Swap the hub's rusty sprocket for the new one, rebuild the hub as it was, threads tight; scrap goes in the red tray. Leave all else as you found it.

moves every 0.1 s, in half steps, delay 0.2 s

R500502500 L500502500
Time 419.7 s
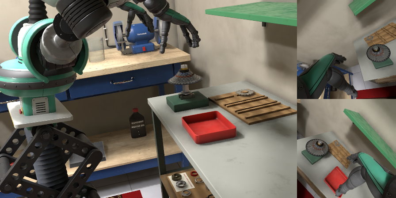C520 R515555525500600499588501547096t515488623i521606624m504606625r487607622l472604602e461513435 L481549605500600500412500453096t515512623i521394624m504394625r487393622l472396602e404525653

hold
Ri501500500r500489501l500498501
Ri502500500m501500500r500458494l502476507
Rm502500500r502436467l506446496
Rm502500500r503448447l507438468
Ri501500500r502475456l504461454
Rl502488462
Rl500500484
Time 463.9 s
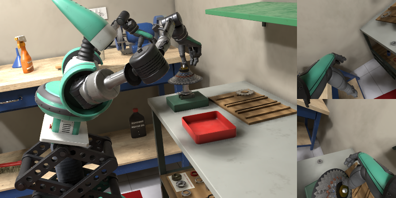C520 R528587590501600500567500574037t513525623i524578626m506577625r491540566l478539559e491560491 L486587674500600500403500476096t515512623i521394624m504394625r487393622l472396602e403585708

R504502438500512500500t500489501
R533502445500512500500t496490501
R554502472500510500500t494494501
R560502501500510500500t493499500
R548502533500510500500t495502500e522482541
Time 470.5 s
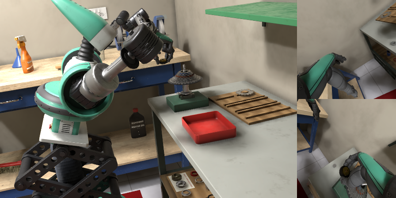C520 R502583603500600500582500557034t515522624i524571625m506572625r490542556l478542551e489546503 L486586673500600500403500476096t515512623i521394624m504394625r487393622l472396602e403586708

R496618502e523532512
R498616499e523534512
R500600500e521530512
R500580500e516524512
R500554500
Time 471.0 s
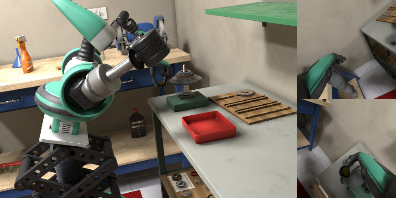C520 R499611606500600500584500555034t515522624i524571625m506572625r490542556l478542551e494552509 L486586673500600500403500476096t515512623i521394624m504394625r487393622l472396602e404586708

R498534499t500516496i499491498m500493498
R500516500t500506499i500497499m500497499
Rt500499500i500501500m500501500
Rt500499500m500501500
Rt500498500i500502500m500502500
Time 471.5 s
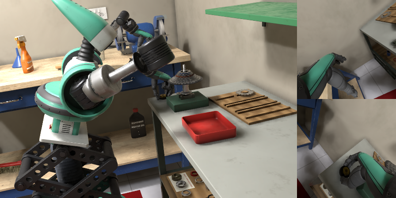C520 R499624606500600500584499555034t515522624i524571625m506572625r490542556l478542551e497556511 L486586673500600500403500476096t515512623i521394624m504394625r487393622l472396602e404586708

Rt500498500i500502500m500502500
Rt500494500i500506500m500506500r500499501l500499501
Rr500497503
Rr500498506l501498505
Ri500502500l501499504
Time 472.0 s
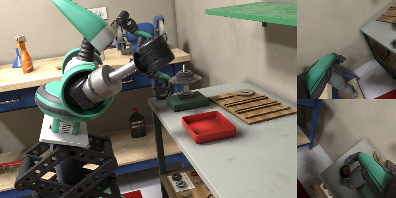C520 R499624606500600500584500555045t515517624i524576625m506577625r490542557l478541551e497556511 L486586673500600500403500476096t515512623i521394624m504394625r487393622l472396602e404586708

R500498500t500498500i500502500m500502500l501499506
R498484499t500493500i500508500m500507500r500500502
R498468499t500488500i500513500m500512500r500500502l500499504
R500460500t500484500i500516500m500516500r500500502l500500502
R500462500t500482500i500514501m500517500r500500502l500500501
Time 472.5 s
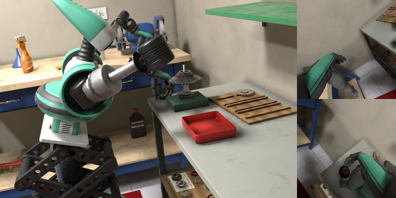C520 R499622606500600500584500555058t515511624i524583625m506584625r490540563l479539558e497556511 L486586673500600500403500476096t515512623i521394624m504394625r487393622l472396602e404586708

R500476500t500485498i500514499m500515500r500500502
hold
hold
hold
hold
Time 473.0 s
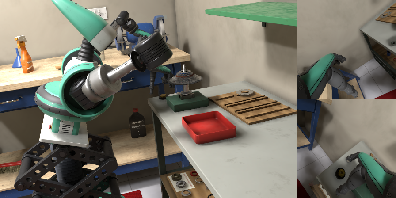C520 R499615606500600500584500555096t515489623i524605625m506605626r490540566l479539559e496554509 L486586673500600500403500476096t515512623i521394624m504394625r487393622l472396602e404586708

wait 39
Ri499501500m500495500
Ri496501499m499475496
Ri493500499m499449478
Ri493501499m500446455
Rm501465459
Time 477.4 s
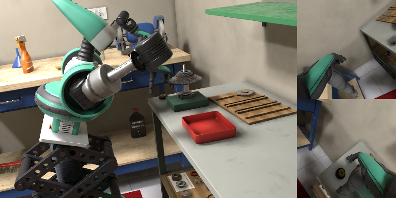C520 R499615606500600500584500555093t515488623i521604625m505590624r490540566l479539559e496554509 L486586673500600500403500476096t515512623i521394624m504394625r487393622l472396602e404586708

hold
Ri499503499m501497493
Rm500499494
hold
hold
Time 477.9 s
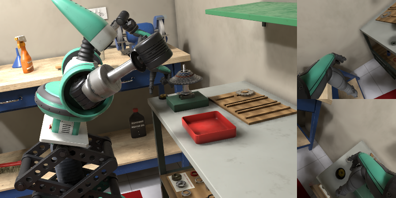C520 R499615606500600500584500555070t515488623i515604624m506543579r490540566l479539559e496554509 L486586673500600500403500476096t515512623i521394624m504394625r487393622l472396602e404586708

hold
hold
R498482499500498500500t500509502i500497501e491488495
R498458499500494500500t501515502i500492502e487482487
R500430500500490500500t501516498i500489501e482478483
R500410500500488500500t500513493i500488500e482478480
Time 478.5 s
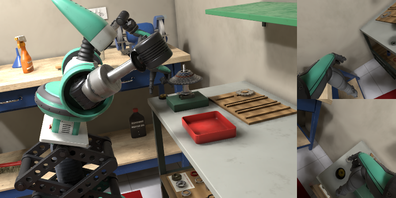C520 R499614606500600500584500555069t515490623i515605624m506543575r490540566l479539559e495553509 L486587673500600500403500476096t515512623i521394624m504394625r487393622l472396602e404586708

R501398498500484500500t500511486i500489494e481480482
R504394493500482500500t500509486i500488487e482484480
R517400480500480500500t500505491i500490484e484492472
R531412463500478500500t500503498i500499499m500500499
R550436443497478501500t500507498i500496502m500500497r500500498l500500499
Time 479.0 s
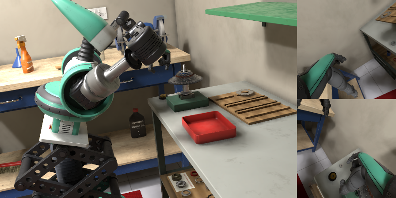C520 R499591606500600500576499564036t516512612i515585620m506543575r490540566l479539559e491548504 L486587673500600500403500476096t515512623i521394624m504394625r487393622l472396602e404586708

R563462428497478501500t500500501i500499499m500500499r500500501l501500500
R572482422500478500500t500504499i501492493m500500499r500500499l500500499
R573494420500478500500t500507499i501490493m500500497r500500497l501500497e487540443
R565504425498480499500t501511498i502489496r500500497
R556514438498484499500t500496499i500505498m500500502r500500502l500500501
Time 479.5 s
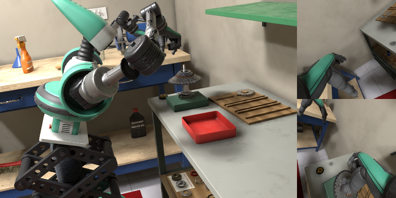C520 R512576591500600500563500578028t516517609i516577612m506543573r490540566l479539559e488555491 L486587673500600500403500476096t515512623i521394624m504394625r487393622l472396602e403586708

R534536462i499509500r500500502l500500502
R515556486r500500502
R501562498t500496500r500500501l500500501
R500552500l500500501
R500532500
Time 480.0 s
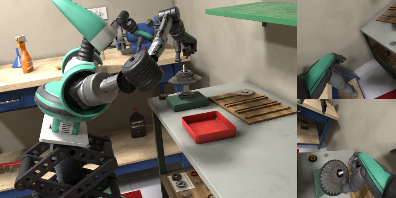C520 R524582578500600499554501584029t516517608i516578608m506543574r490540565l479539559e486563482 L486586673500600500403500476096t515512623i521394624m504394625r487393622l472396602e403586708

R500514500
hold
R497502501500498500500
hold
hold
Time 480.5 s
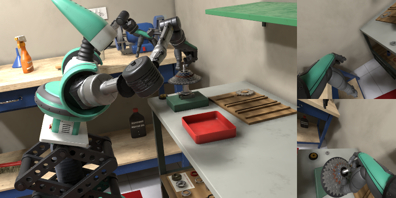C520 R524589578500600499554501584030t516515608i516579608m506543574r490540566l479539559e486566481 L486586673500600500403500476096t515512623i521394624m504394625r487393622l472396602e403586708

R501510498501502498500
R501518498
R500520500
R497518501
hold
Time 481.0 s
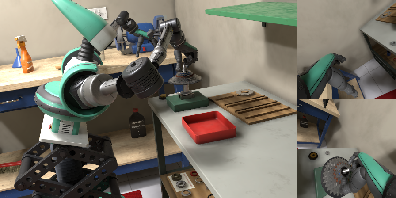C520 R524590578501600500554500584030t516515608i516579608m506543574r490540566l479539559e486567480 L486586673500600500403500476096t515512623i521394624m504394625r487393622l472396602e403586708

hold
hold
Rt501504499i501495499
hold
hold
Rt500502499i500498499
